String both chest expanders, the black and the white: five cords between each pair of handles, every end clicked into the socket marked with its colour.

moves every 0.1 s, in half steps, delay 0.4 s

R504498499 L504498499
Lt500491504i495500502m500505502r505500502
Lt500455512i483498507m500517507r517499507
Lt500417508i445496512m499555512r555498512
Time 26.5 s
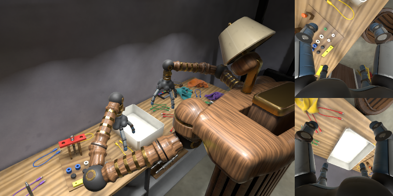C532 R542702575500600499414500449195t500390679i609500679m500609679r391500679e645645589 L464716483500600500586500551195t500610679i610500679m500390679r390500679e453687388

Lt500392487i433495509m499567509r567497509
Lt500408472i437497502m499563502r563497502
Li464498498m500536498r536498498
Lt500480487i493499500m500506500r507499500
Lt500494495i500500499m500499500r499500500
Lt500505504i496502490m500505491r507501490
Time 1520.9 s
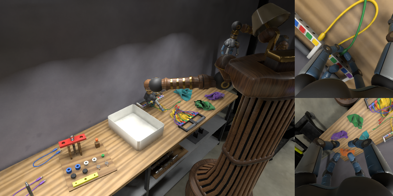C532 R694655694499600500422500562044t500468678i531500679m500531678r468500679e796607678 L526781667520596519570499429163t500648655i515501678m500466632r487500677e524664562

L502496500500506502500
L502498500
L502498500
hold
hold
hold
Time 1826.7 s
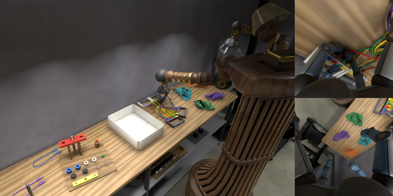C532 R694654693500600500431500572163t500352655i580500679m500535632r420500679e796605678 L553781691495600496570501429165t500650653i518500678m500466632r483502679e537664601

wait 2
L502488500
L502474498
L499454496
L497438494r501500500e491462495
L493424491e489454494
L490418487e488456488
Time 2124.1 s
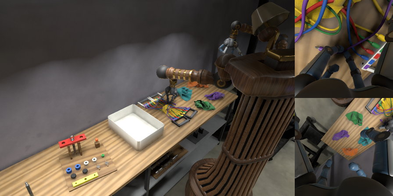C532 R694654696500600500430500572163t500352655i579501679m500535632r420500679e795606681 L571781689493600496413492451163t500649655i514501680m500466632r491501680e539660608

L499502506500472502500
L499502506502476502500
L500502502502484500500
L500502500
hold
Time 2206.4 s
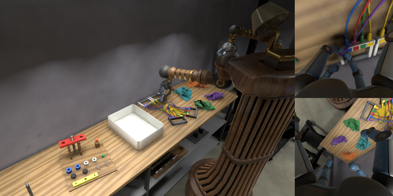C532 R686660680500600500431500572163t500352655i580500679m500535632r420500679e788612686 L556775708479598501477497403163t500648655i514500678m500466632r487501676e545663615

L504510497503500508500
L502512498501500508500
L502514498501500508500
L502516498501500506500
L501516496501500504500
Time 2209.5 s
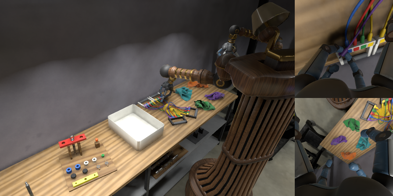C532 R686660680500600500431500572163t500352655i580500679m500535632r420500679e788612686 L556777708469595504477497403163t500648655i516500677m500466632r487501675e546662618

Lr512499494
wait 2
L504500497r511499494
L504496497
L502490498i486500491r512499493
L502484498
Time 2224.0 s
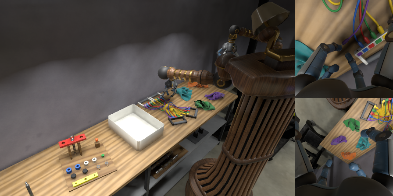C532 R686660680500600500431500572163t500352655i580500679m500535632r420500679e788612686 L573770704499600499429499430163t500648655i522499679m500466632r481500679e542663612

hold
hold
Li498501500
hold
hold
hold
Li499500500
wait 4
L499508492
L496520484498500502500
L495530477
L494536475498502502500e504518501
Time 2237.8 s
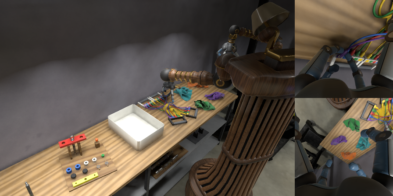C532 R686660680500600500431500572163t500352655i580500679m500535632r420500679e788612686 L563775705479597491542501409163t500648655i513500677m500466632r484499679e548670617

L511512490501472494500
L507520493501482496500
L503524495502492498500
L502522498
L502512498500500500500
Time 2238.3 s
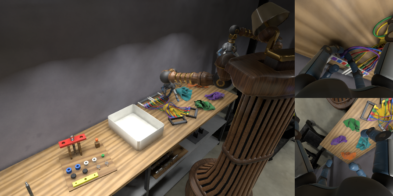C532 R686660680500600500431500572163t500352655i580500679m500535632r420500679e788612686 L567775702490599488570498428163t500648655i513500677m500466632r484499679e547673615

hold
hold
hold
hold
hold
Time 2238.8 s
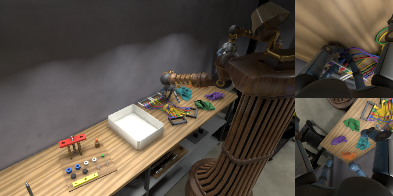C532 R686660680500600500431500572163t500352655i580500679m500535632r420500679e788612686 L568780702492599487574497433163t500648655i513500677m500466632r484499679e549678614

hold
L498500502497498505500
L497502507491496509500
L498502512488496512500
L494502515488496512500
L494502511491498509500
L495500505
hold
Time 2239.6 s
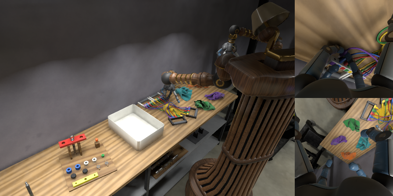C532 R686660680500600500431500572163t500352655i580500679m500535632r420500679e788612686 L567781703488598483575498434163t500648655i513500677m500466632r484499679e551678617

hold
hold
L500498500
hold
hold
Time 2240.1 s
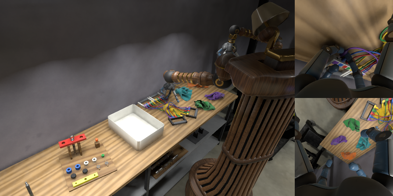C532 R686660680500600500430500572163t500352655i580500679m500535632r420500679e788612686 L565782705483596477576498435163t500648655i513500677m500466632r484499679e557677624

hold
hold
hold
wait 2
L500498498
hold
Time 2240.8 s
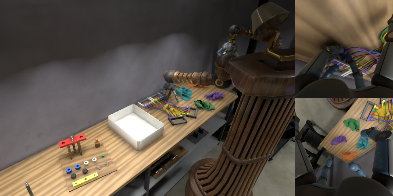C532 R686660680500600500431500572163t500352655i580500679m500535632r420500679e788612686 L565782705483596477576498435163t500648655i513500677m500466632r484499679e557677624

hold
hold
L500498498
hold
L498498500
L498498502
L498498502
L498498500
L498498500e510496511
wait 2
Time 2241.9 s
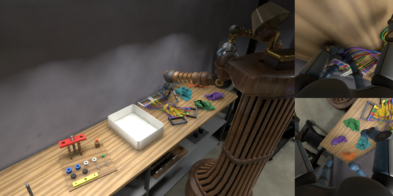C532 R686660680500600500431500572163t500352655i580500679m500535632r420500679e788612686 L564782706483596477576498435163t500648655i513500677m500466632r484499679e557677625

hold
hold
hold
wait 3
L498498500
L494498501
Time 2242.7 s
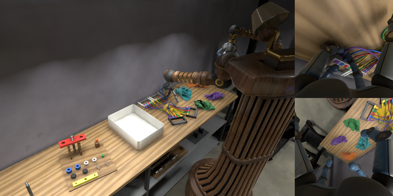C532 R686660680500600500431500572163t500352655i580500679m500535632r420500679e788612686 L564782706483596477576498435163t500648655i512501676m500466632r484500679e558677625

L494498503
hold
L498498502
hold
hold
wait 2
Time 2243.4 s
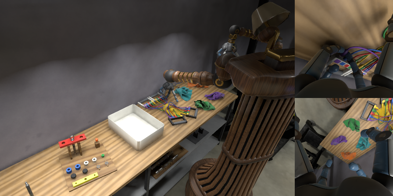C532 R686660680500600500431500572163t500352655i580500679m500535632r420500679e788612686 L563782707483596477576498435163t500648655i512502676m500466632r484502679e558677626

hold
hold
L496498501500502500500
L494498501
L494498503
L494498503
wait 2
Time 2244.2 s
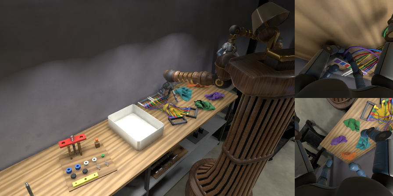C532 R686660680500600500431500572163t500352655i580500679m500535632r420500679e788612686 L563782707483596477576498435163t500648655i512503676m500466632r484503679e559677626

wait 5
L494498503502502500500
L492498503
hold
hold
hold
hold
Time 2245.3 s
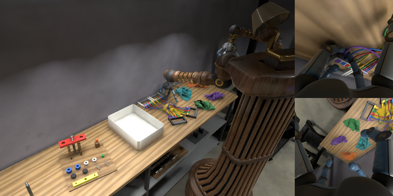C532 R686660680500600500431500572163t500352655i580500679m500535632r420500679e788612686 L562782707483596477575498434163t500648655i512504676m500466632r484504679e559677626

hold
hold
hold
L492498503
L491498505
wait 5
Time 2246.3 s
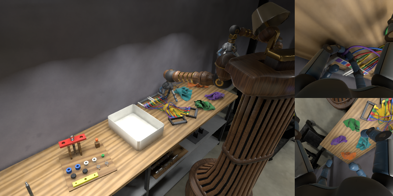C532 R686660680500600500431500572163t500352655i580500679m500535632r420500679e788612686 L562782708484596477575497434163t500648655i512504676m500466632r484506678e559677627

hold
hold
L492498503
L491498505
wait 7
L498498500
L500496498
L501496496
L501496494
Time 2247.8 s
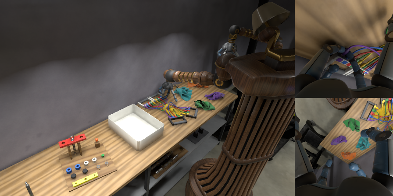C532 R686660680500600500431500572163t500352655i580500679m500535632r420500679e788612686 L561782708484596477575497434163t500648655i512504676m500466632r484507678e560677627

hold
L500498498
hold
hold
Li508500501r498493501
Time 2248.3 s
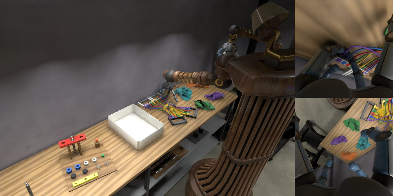C532 R686660680500600500431500572163t500352655i580500679m500535632r420500679e788612686 L562782708483596478575498434163t500648655i512501676m500466632r484504679e559677626

Lr497490501
Li508500500r496487501
Li508500500r496487500
Li508500500
Li503500499r497494501
L498500498500502500500i500501500r497501502
Li496501500r499506503
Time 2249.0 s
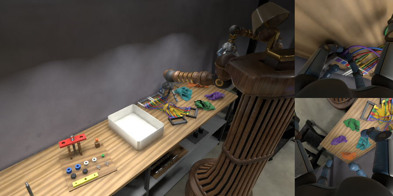C532 R686660680500600500431500572163t500352655i580500679m500535632r420500679e788612686 L562782708483596478575498434163t500648655i518501676m500466632r483499679e559677626

Li497500500r501511502
Lr501513501
Lr501513500
Lr500508499
Li499499500r499500499
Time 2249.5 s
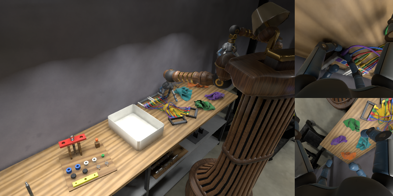C532 R686660680500600500431500572163t500352655i580500679m500535632r420500679e788612686 L562781708483596478575498433163t500648655i522502676m500466632r482496679e559677626

L503500495r498491499
L508498489r497487499
L514498484r497487499
L515498482502500498500i500501500r498487500
L517498479505502495500r498493502e483500482
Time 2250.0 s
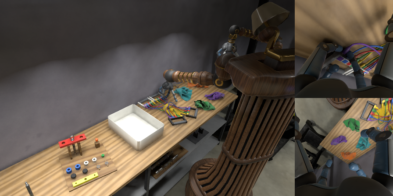C532 R686660680500600500430500572163t500352655i580500679m500535632r420500679e788612686 L561782708483596478575498433163t500648655i520501676m500466632r483509679e559677626

L510498482515506490500r502502502
L504496487522508483500r505513501
L500496488522508483500
L499496492518506485500r505513499
L501498496511504490500r500504500
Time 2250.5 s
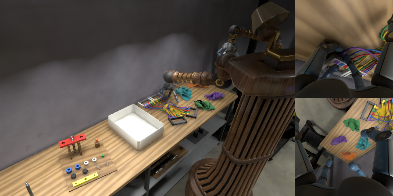C532 R686660680500600500431500572163t500352655i580500679m500535632r420500679e788612686 L565782704484597480574498433163t500648655i520501676m500466632r482489677e555677622

Li499499501r497498500
Li498499502r497495500
Li497499501
Li498499502r499498500
hold
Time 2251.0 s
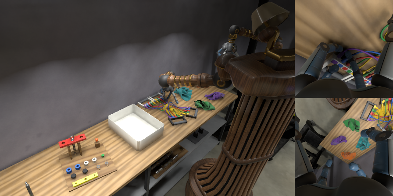C532 R686660680500600500431500572163t500352655i580500679m500535632r420500679e788612686 L566781703496600497570501428163t500648655i520501676m500466632r486506679e545679608

Li500500501
hold
hold
L503498495500502500500
L503498493500504500500
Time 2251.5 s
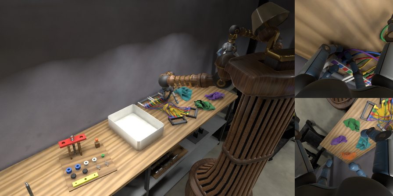C532 R686660680500600500431500572163t500352655i580500679m500535632r420500679e788612686 L566781703496600497570500428163t500648655i518500678m500466632r483500679e545679607

L503498492
L505498491500504500500
hold
hold
L502498498
hold
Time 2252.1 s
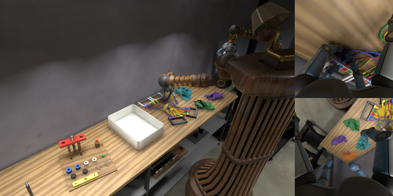C532 R686660680500600500431500572163t500352655i580500679m500535632r420500679e788612686 L566781701496600497568500427163t500648655i517500679m500466632r483500679e544679606

Li492500499r509500498
hold
Li491500498r509500498
Li492500497r506500498
hold
hold
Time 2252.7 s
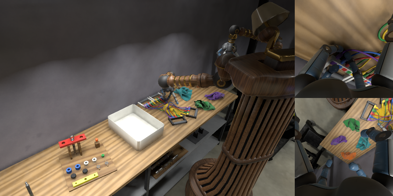C532 R686660680500600500431500572163t500352655i580500679m500535632r420500679e788612686 L566781701496600497567500426163t500648655i515500679m500466632r487500678e544679606

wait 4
L500500502
L497500505
L497500505500498502500
L495498507498496502500r507500496
L495498507i491499495r508499496
L497498507500498500500i489498494r510498494
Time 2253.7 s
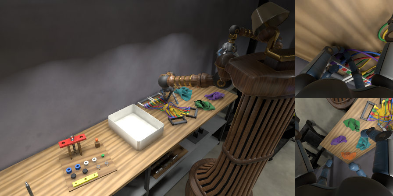C532 R686660680500600500431500572163t500352655i580500679m500535632r420500679e788612686 L566781701496600497567500426163t500648655i512500679m500466632r489500679e544679606

Li487496493r514496492
Li484494490r516494490
Lr516492489
Li488496493r516490489
L496498503i489497494r516489489
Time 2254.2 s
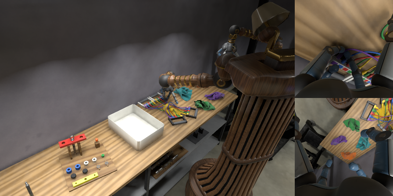C532 R686660680500600500431500572163t500352655i580500679m500535632r420500679e788612686 L565782703496600496569500427163t500648655i511503679m500466632r490502678e546679609

Li486497491r512493494
L496498503i483498490r516497490
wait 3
Li484497490
hold
hold
Lr516496490
hold
hold
L490498503e503494510
L485498506i484497490
L485498510
L486498514i485494491r515493491
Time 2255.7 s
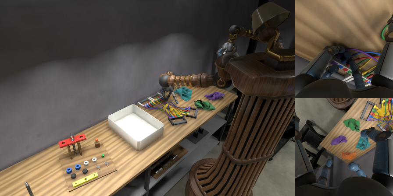C532 R686660680500600500431500572163t500352655i580500679m500535632r420500679e788612686 L565782703496600496569500427163t500648655i511502678m500466632r490502678e546680609

L484498513i485492491r514491491
L481498511r514489492
L483498511i483492490r517490490
hold
L489498508
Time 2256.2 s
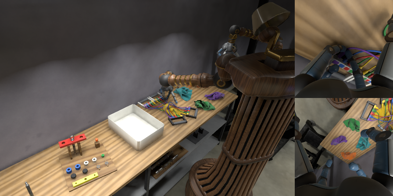C532 R686660680500600500431500572163t500352655i580500679m500535632r420500679e788612686 L564782704497600495569499427163t500648655i511509678m500466632r489508678e546679610

hold
hold
L487498506
L483500507
L483500509
L486498512
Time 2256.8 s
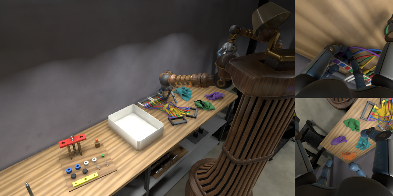C532 R686660680500600500430500572163t500352655i580500679m500535632r420500679e788612686 L563782705497600495569499427163t500648655i511510678m500466632r489510678e547679611

L484500513
L481500511
hold
hold
hold
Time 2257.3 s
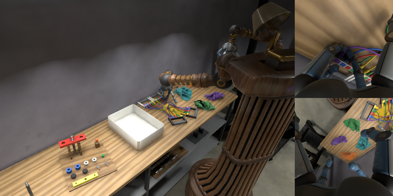C532 R687660680500600500431500572163t500352655i580500679m500535632r420500679e788612686 L562782706497600495569499427163t500648655i511513678m500466632r489513678e547679611

L481500509
L479500507
L479500509
L482500513
L481502511
L479502509
hold
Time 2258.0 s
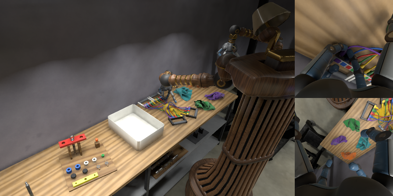C532 R687660680500600500431500572163t500352655i580500679m500535632r420500679e788612686 L562782706497600495569498427163t500648655i511515678m500466632r489514678e547679612

L481502511
hold
hold
hold
L492500501
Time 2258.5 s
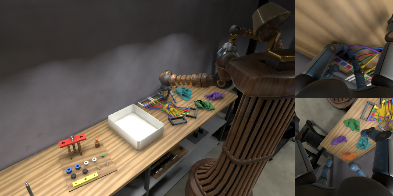C532 R687660680500600500431500572163t500352655i580500679m500535632r420500679e788612686 L561782707497600495569498427163t500648655i512517678m500466632r489516678e548679612

L501498492505498503500
L508498489503498504500e493492491
L512496486
L507498491
Li482496489r518495489
